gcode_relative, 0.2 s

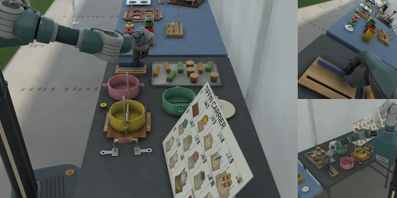R 550 172 39, -16 3 -99, 27 96 -2, 0, tips 15 38 125, 24 53 126, 6 54 125, -10 40 66, -21 39 59. Base. Camera 259 -1294 867, 19 79 -58, 97 -25 -1

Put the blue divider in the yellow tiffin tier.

G91 G1 X0.4 Y0.0 Z4.2 A0.0 B0.0 C0.0 S0.5
M100 (thumb) 1.0 5.9 -2.1
M100 (index) -0.5 -2.8 -0.8
M100 (middle) -0.5 -1.4 -0.5
M100 (ring) 0.0 -0.1 -1.5
M100 (little) -0.2 0.0 -1.0
